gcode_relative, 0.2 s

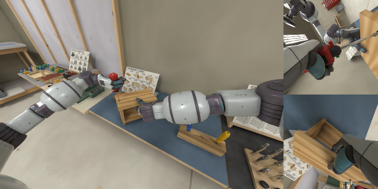R 718 226 968, 75 67 1, 1 0 -100, 12, tips 18 41 152, 31 73 154, 4 73 154. L 704 307 1138, 71 -70 -4, 69 71 -13, 0, tips 12 -56 140, 27 -38 131, 8 -44 97. Base. Head 18 37. Camera 202 26 1448, 76 25 -60, 31 -95 0

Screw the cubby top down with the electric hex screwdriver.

T1 G91 G1 X0.0 Y0.0 Z0.0 A0.0 B0.0 C0.0 S0.0
T2 G91 G1 X0.9 Y-5.5 Z-2.5 A1.9 B0.5 C0.1 S0.0
